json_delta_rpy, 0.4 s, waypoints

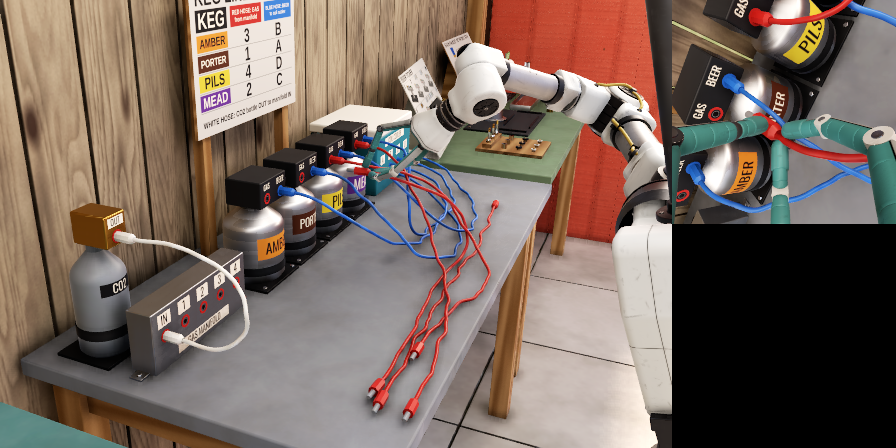R 674 -263 202, 75 -2 -66, -66 1 -75, 13, tips 0 -23 200, 8 0 196, -7 0 195. Base. Camera 35 956 643, 48 -80 -37, -86 -52 0

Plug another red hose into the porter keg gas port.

{"arm": {"position": {"x": 50.5, "y": 47.8, "z": -18.6}, "rotation": {"roll": 0.6, "pitch": -1.2, "yaw": 7.2}, "thumb": {"thumb_x": 0.0, "thumb_y": 1.1, "thumb_z": -0.2}, "index": {"index_x": -15.3, "index_y": -3.0, "index_z": -5.7}, "middle": {"middle_x": 14.7, "middle_y": -3.7, "middle_z": -6.0}}}
